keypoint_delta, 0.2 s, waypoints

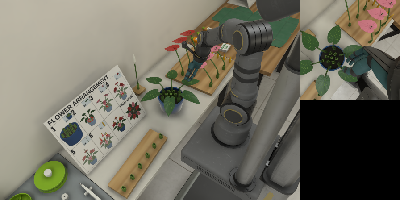R 120 774 835, -55 72 -43, 38 67 63, 18, tips 12 24 104, 18 55 106, 3 55 105. Base. Camera 980, -5 74 67, 100 7 0

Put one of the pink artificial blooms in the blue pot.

R537513494455478550459478530t500500500i500500500m500500500 B500500500
